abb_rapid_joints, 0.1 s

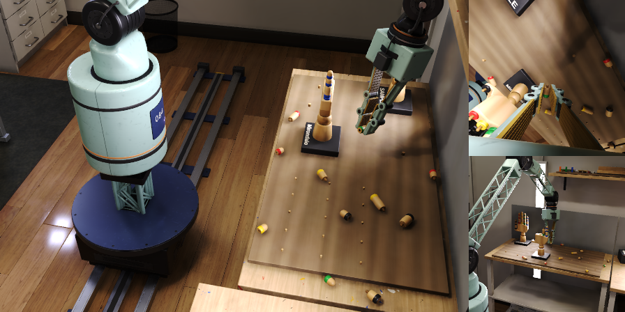R joints 13 41 88 -8 62 126, 793 -218 116, -21 -8 -98, 70 -70 -9, 16. Torso joints 12. Base. Camera 690 -1370 917, -16 75 -64, 98 21 0
MoveAbsJ [12.9,40.7,87.7,-8.1,62.3,126.0], vmax, fine, tool0;
g_MoveTo 15.8;
Set_torso [12.1];
Set_base [0.0,0.0,0.0];

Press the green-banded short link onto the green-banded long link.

MoveAbsJ [10.3,42.3,84.1,-13.3,71.4,113.9], vmax, fine, tool0;
g_MoveTo 0.0;
Set_base [0.0,0.1,0.0];
